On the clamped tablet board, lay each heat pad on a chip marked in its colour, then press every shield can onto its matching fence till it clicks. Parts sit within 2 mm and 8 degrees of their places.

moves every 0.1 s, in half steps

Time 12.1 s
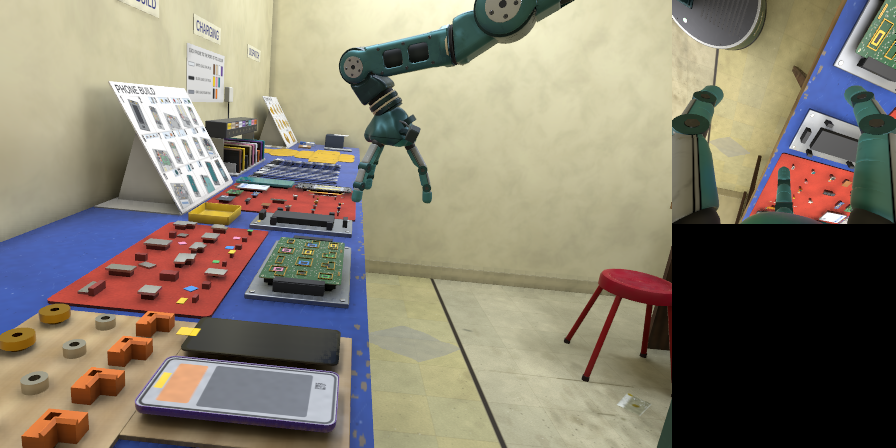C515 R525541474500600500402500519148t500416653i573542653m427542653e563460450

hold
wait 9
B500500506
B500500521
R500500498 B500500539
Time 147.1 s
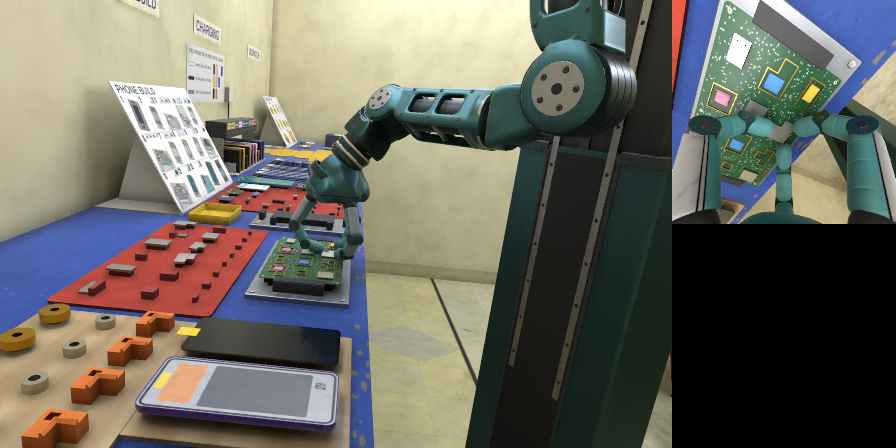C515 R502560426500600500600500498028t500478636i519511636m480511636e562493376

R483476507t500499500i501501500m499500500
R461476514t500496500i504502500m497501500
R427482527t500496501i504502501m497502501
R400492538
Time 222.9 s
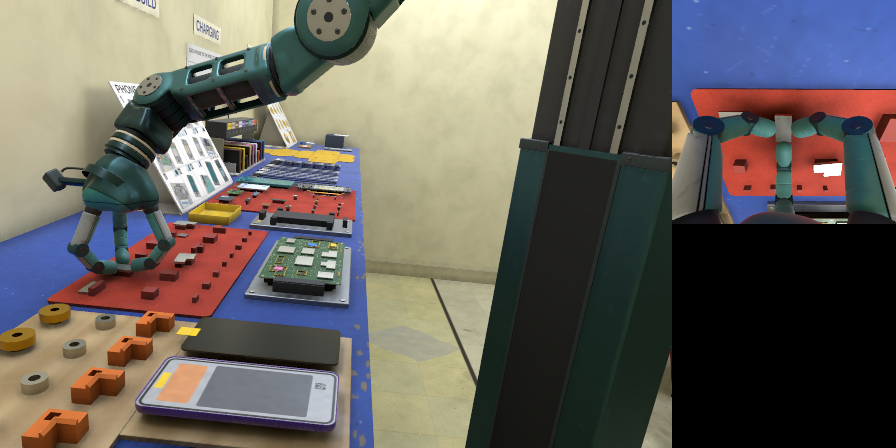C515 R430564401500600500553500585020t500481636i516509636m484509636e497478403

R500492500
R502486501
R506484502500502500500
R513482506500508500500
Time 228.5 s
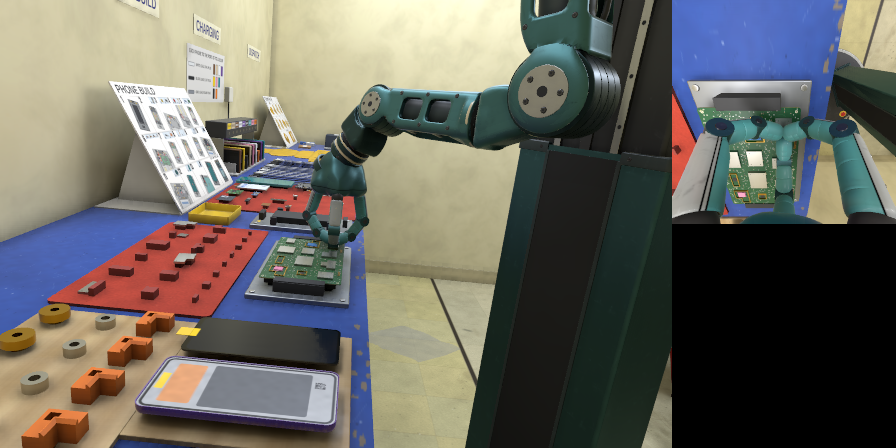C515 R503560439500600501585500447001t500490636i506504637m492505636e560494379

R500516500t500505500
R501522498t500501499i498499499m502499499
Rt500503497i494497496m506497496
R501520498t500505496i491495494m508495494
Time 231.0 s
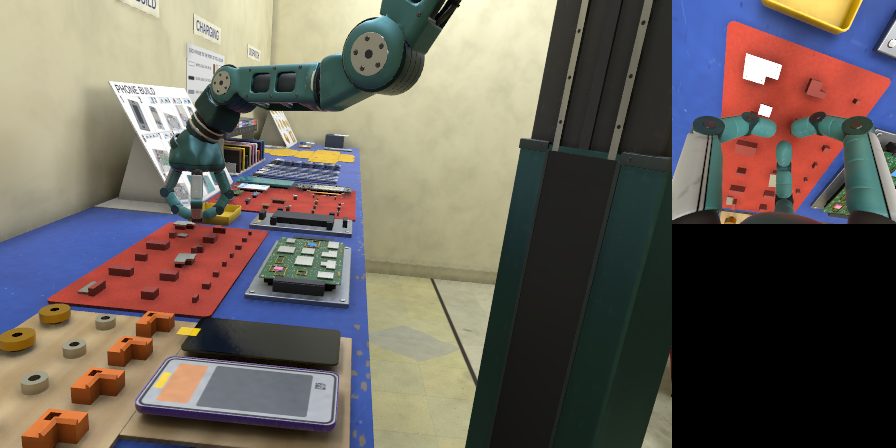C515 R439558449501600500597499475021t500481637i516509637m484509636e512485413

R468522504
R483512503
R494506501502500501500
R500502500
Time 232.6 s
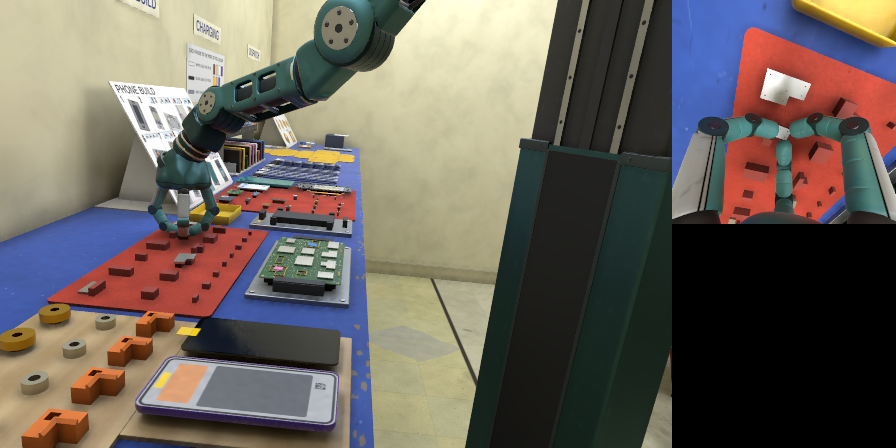C515 R435566450500600500597500477014t500485637i513508637m486508637e503478417

Rt500505500i495497500m504498500
R501502498t500501498i498499498m502499498
Rt500503497i495497496m505497496
Ri495497495
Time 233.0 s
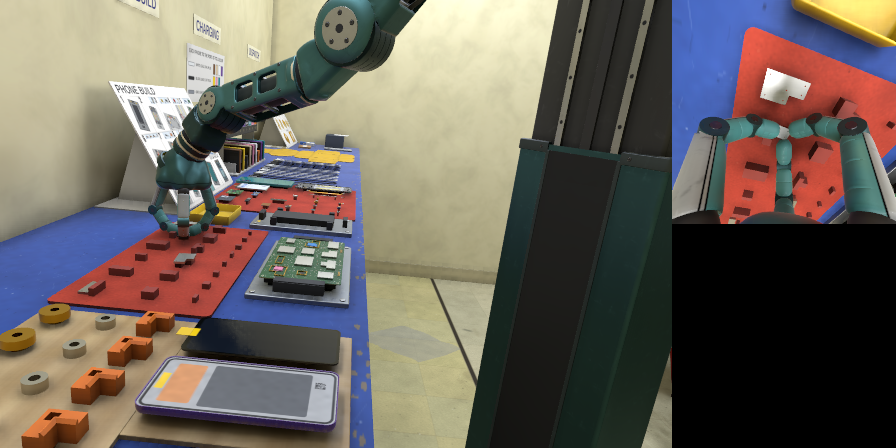C515 R435566450500600500597500477014t500485637i513508637m486508637e503478417

hold
hold
R500494500
R500486500
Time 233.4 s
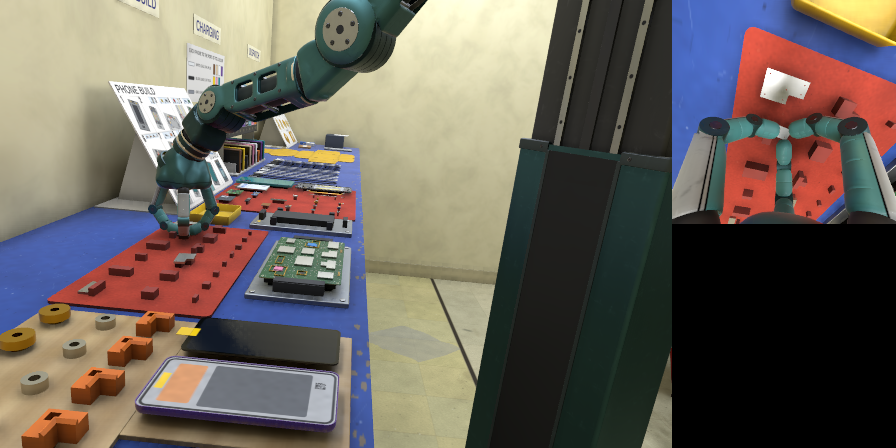C515 R435565450500600500597500477014t500485637i513508637m486508637e504479417

R501480498
R505478496500496500500
R507476493500484500500
R512478489500470500500
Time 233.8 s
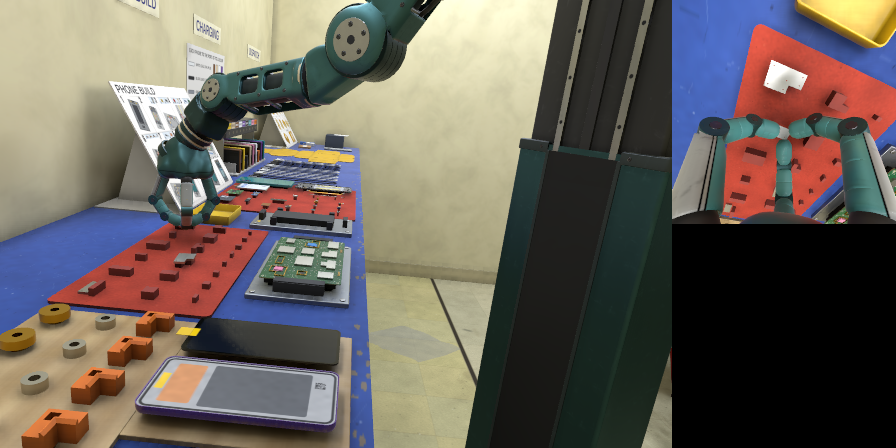C515 R436560449500600500599500485014t500485637i513508637m486508637e507482415

R520476485500452500500
R527474480498434499500
R529482476498426499500
R530494475498426499500
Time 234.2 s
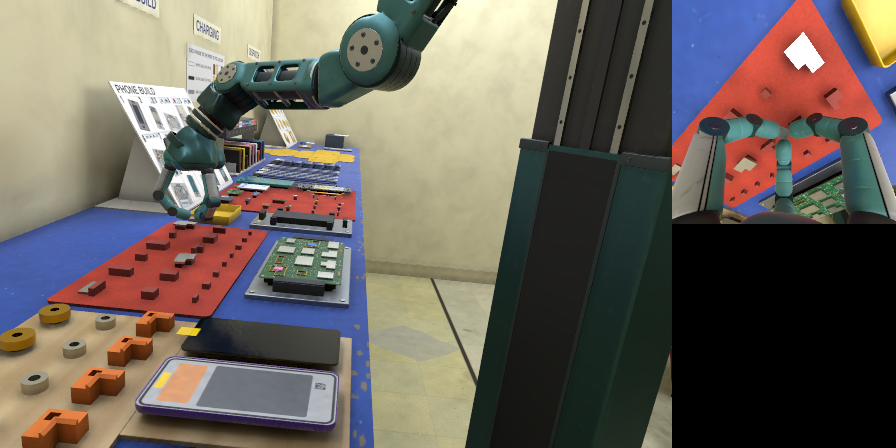C515 R442556444500600501594500534014t500485637i513508637m486508637e512484415

R530498475498426499500
R529498476500426500500
R529500476498426499500
R529502476498426499500
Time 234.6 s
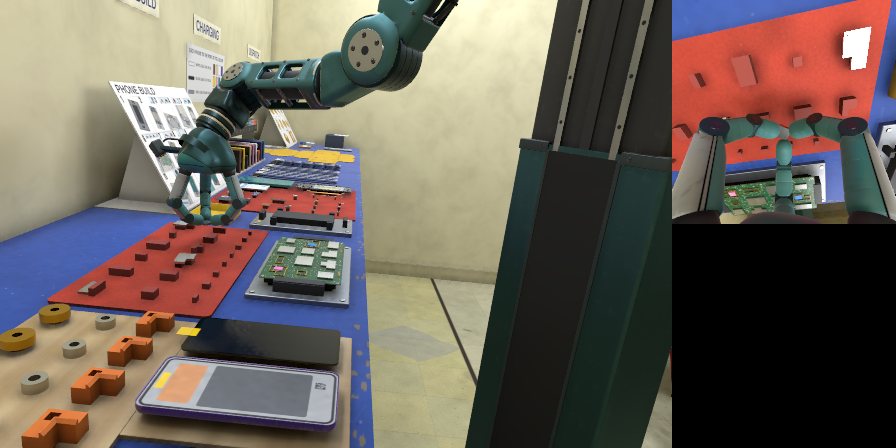C515 R448556439500600501561500579014t500485637i513508637m486508637e513484416

R529500476498426499500
R530500475498426499500
R530500475498426499500
R529500476501426498500
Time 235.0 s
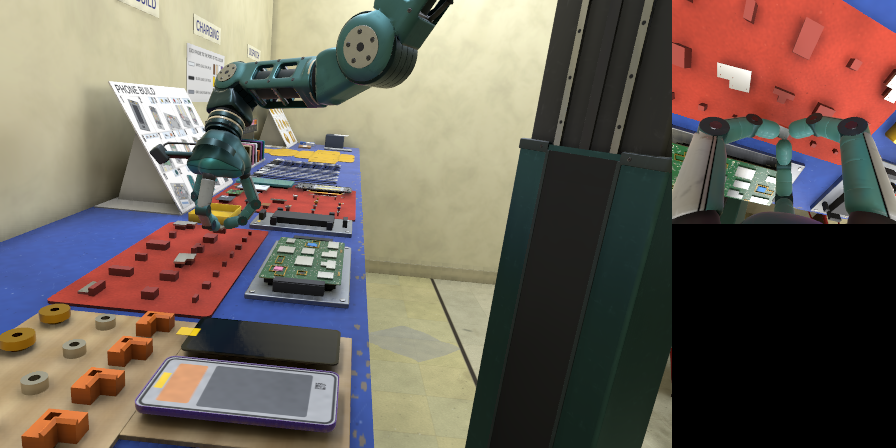C515 R455556433499600500509500600014t500485637i513508637m486508637e511483416

R528500478501426498500
R522502479502426501500
R505506486509430509500
R489510492516432516500
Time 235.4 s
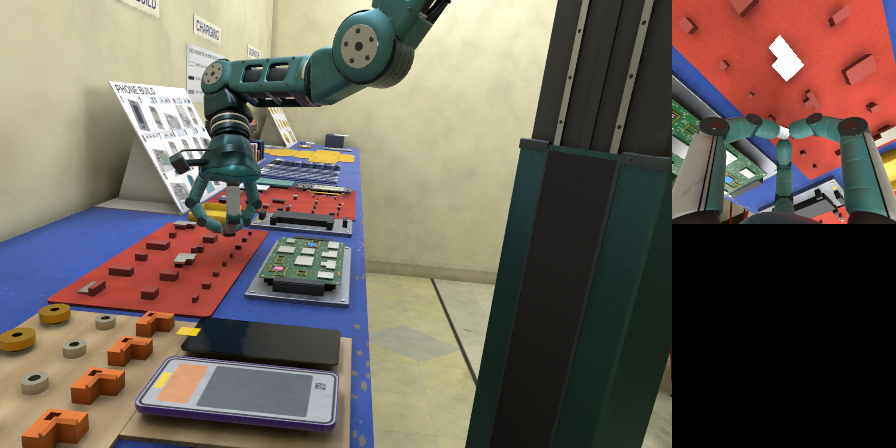C515 R458557430496600503462496592014t500485637i513508637m486508637e510484413

R485510494517432517500
R486508492517430517500
R491504489517430514500
R499504484518430510500
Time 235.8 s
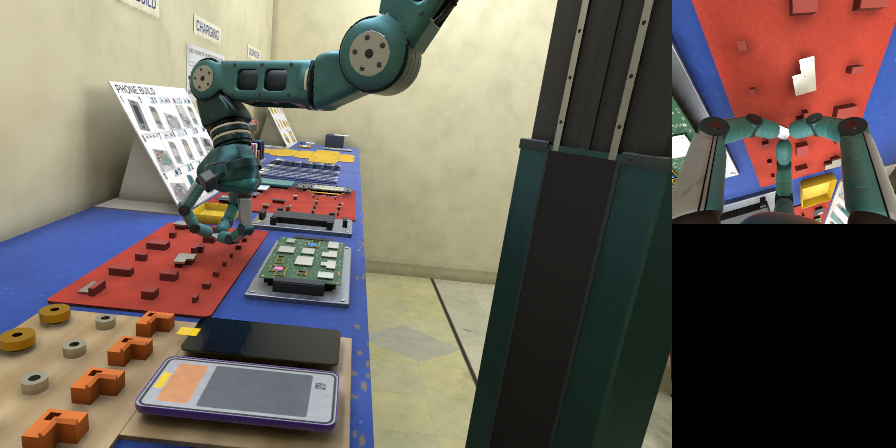C515 R455558428478597509419477553014t500485637i513508637m486508637e512486408

R505502482517428504500
R512500479516428501500
R519498477514428498500
R526498474515428493500
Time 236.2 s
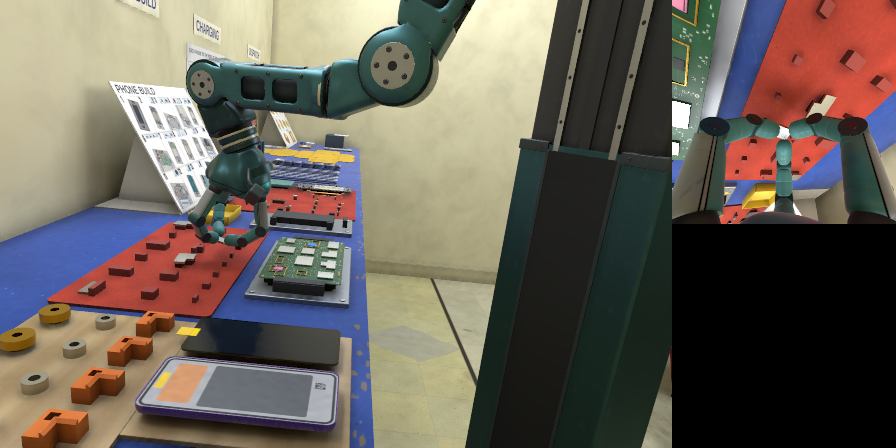C515 R458558423474596507403474500014t500485637i513508637m486508637e518489402

R535498471514428490500
R545496468512428486500
R553494466510428482500
R561494462507430480500
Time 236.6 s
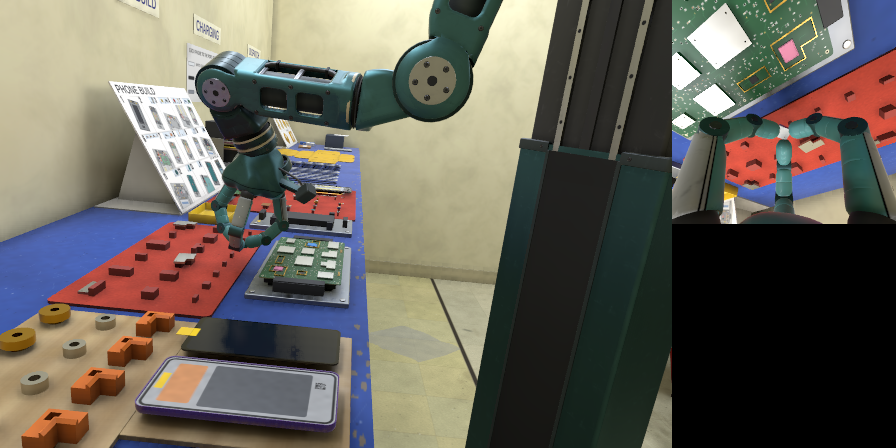C515 R468557416482598502416486447014t500485637i513508637m486508637e527493396

R572494460506430477500
R580494459504430476500
R575498462502430480500
R565502467501430484500
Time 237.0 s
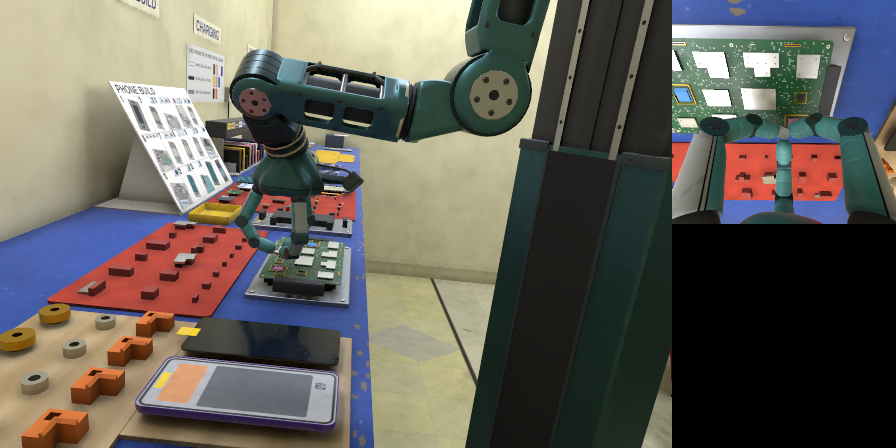C515 R485556408498600500454499411014t500485637i513508637m486508637e542496392

R548508473501432491500
R533510477500436497500
R519508484500454500500i495498497m506497496
R510504490499472502500
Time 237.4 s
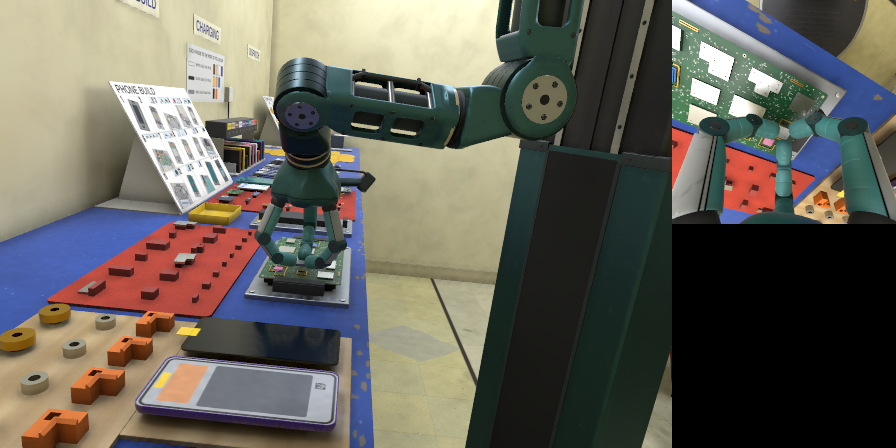C515 R492558403500600501493501400014t500485637i513508637m486508637e555496393

R503502495
hold
R500500500500500500500
hold
R500502500t500504497i493497496m508496494
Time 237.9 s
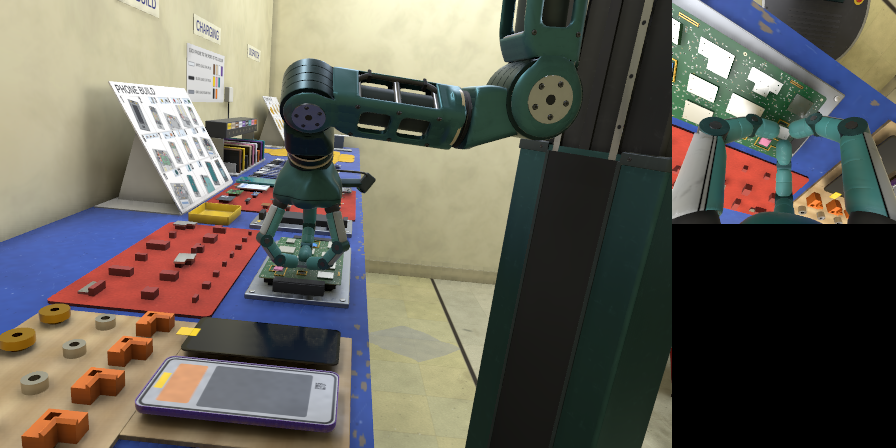C515 R492558403500600500497500400014t500485637i513508637m486508637e557495393

R499508502500508500500t500508495i488494492m512493491
R499514502500514500500t500512491i483491486m518490485
R499514502500510500500i483491486
R500510500i483491486
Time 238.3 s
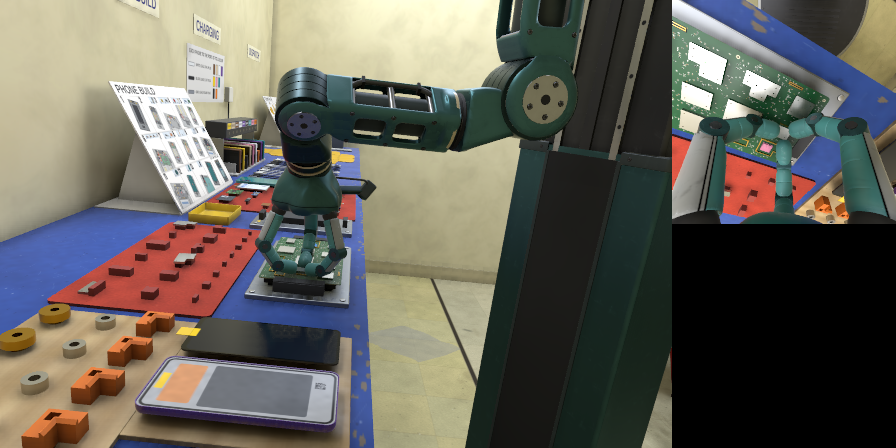C515 R492561403500600500490500400014t500486637i513508637m486508637e555496393

R500510500i482491486
R500512500i482491486
R500516500
R500522500
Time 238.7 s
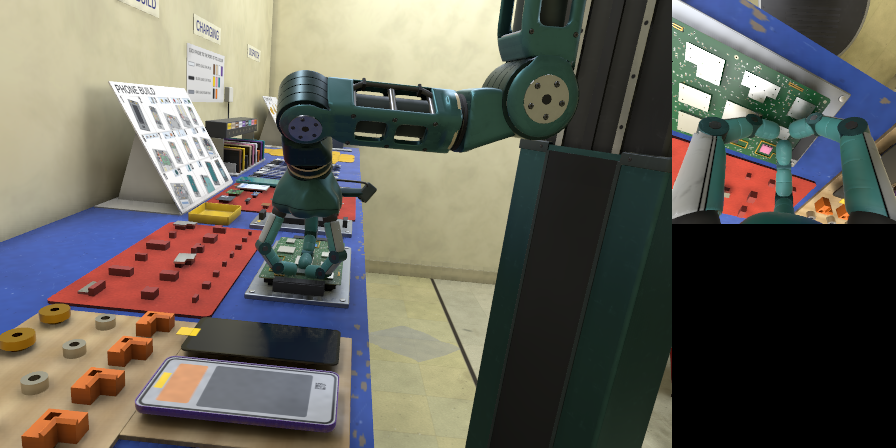C515 R492561403499600500490500400014t500485636i513508636m486508636e555495393

Rm517490487
hold
hold
R500508500t500506496i491495494m509495494
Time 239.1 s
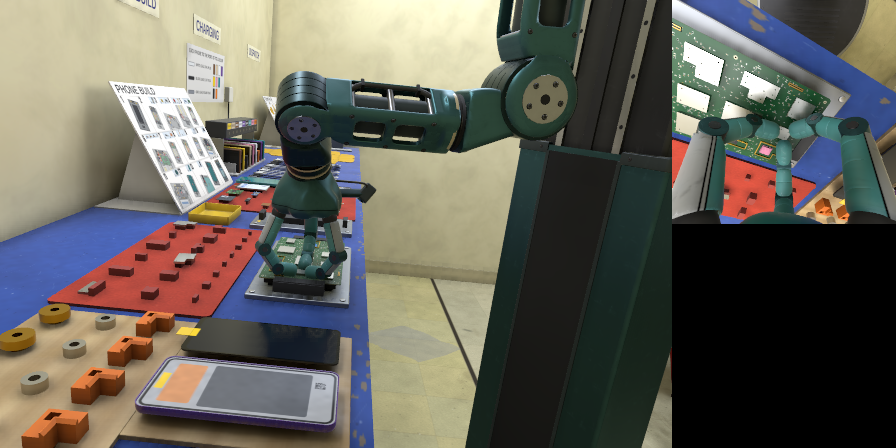C515 R492561403500600500490500400014t500485636i513508636m486508636e555495393

R500498500t500500501i499500500m501500500
R500492500t500499500i501500500m499500500
R497484500m500500499
R484478506500504500500m499501500
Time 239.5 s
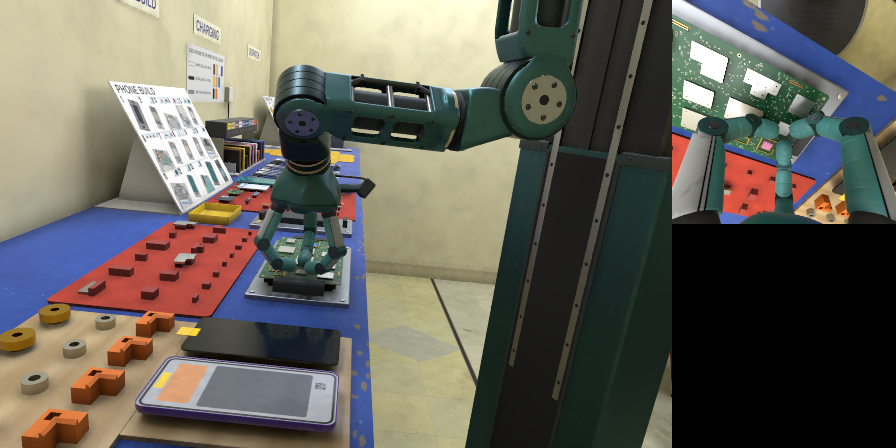C515 R491559403500600500490500401015t500485636i514508636m486508636e555496393

R464478514500508500500t500494500i504503500m495503500
R432482521500514500500t500491500i507504500m493504500
R407490528500518500500i507504500m494503500
R398496531500520500500
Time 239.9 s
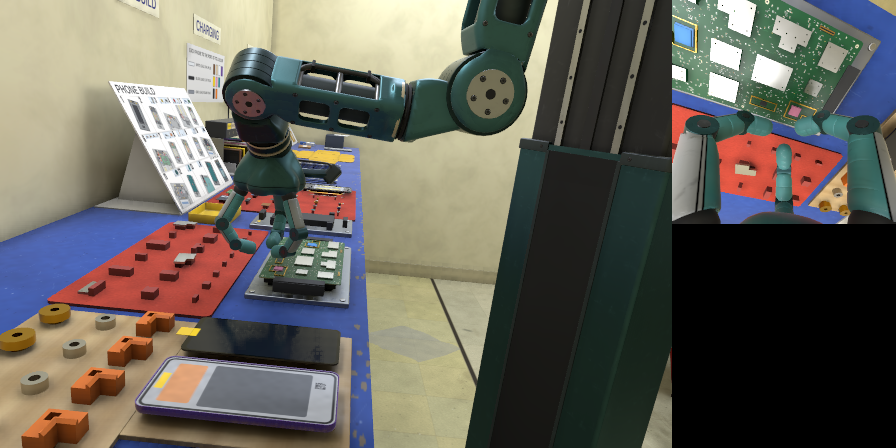C515 R478556408500600500480500402029t500477636i519511636m480512636e541495392

R399500532500520500500
R402500532500520500500
R406504529502518501500
R422514524502516501500
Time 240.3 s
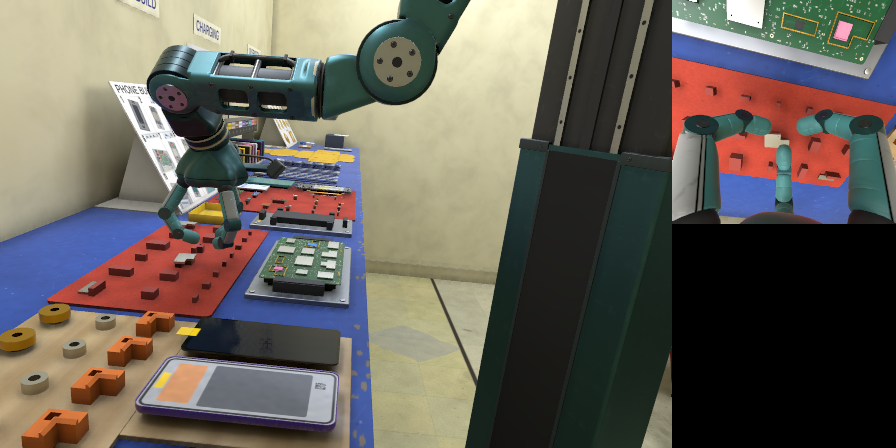C515 R454557415500600500465500406032t500475636i521512636m479512636e515489394

R441524518500512500500
R466520510500508500500
R484512506
hold
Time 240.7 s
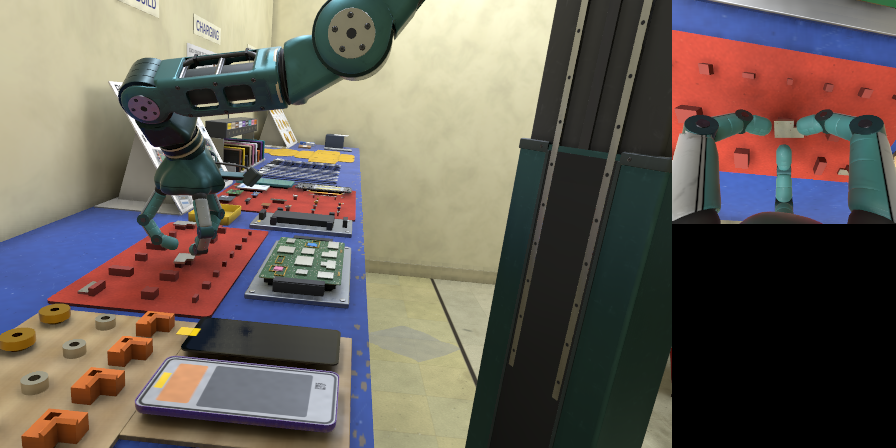C515 R447561417501600500460500408032t500476636i521512636m479512636e503482396

R500500500
hold
hold
R498510499
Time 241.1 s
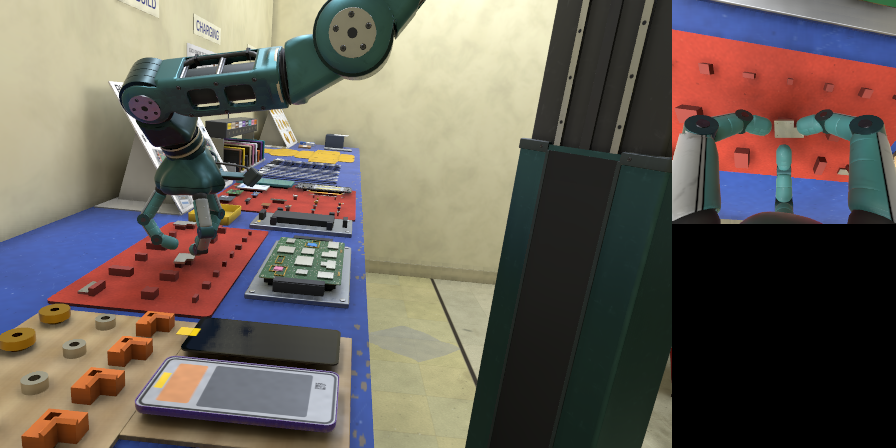C515 R447561417500600500460500408032t500476636i521512636m479512636e503482396

R498518499500502500500
R500514500
R500508500
R500504500
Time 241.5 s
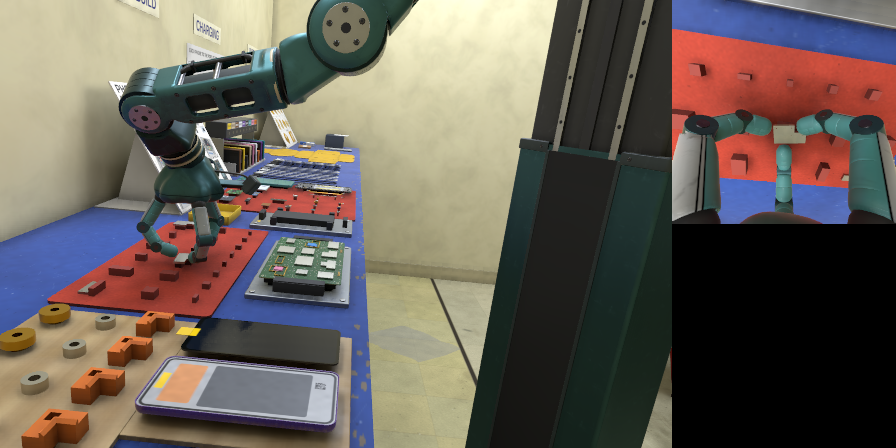C515 R447564417500600500459500409032t500476636i521512636m479512636e501481396

hold
R500502500
Rt500503500i498499500m502499500
Rt500505500i496498500m504498500
